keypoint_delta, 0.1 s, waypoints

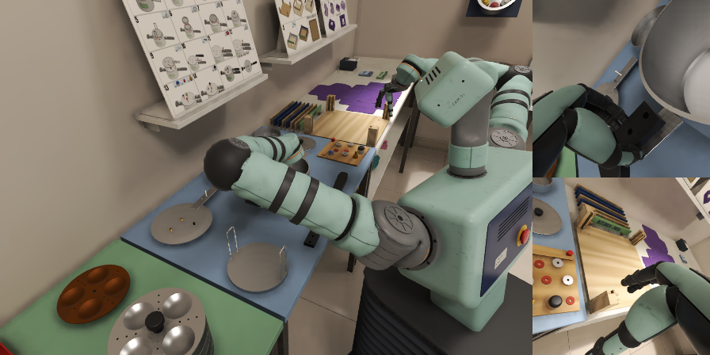R 429 469 1121, 0 100 -1, -19 1 98, 81, tips 13 -10 103, 18 89 104, 3 90 105. L -50 566 752, -3 100 -4, 87 0 -49, 27, tips 12 -18 105, 17 -58 105, 3 -59 105. Base. Camera 685, -3 56 83, 100 5 0

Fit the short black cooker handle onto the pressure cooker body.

R499500499501501502500500502t500500500 L500500501487501508512501494t501488497i500508498m500505498 B500501500
